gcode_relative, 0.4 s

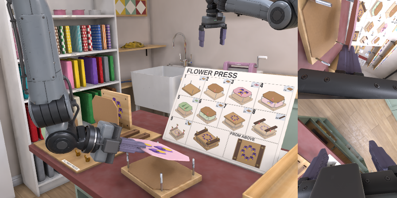R 662 -126 1200, 16 -3 -99, -2 -100 3, 94. L 148 353 974, 15 -92 -37, 14 -35 93, 2. Base. Camera -509 491 1286, 94 -24 -26, -26 -96 -4

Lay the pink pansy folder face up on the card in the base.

T2 G91 G1 X0.8 Y-4.0 Z-8.0 A-0.1 B-0.1 C-0.1 S0.0
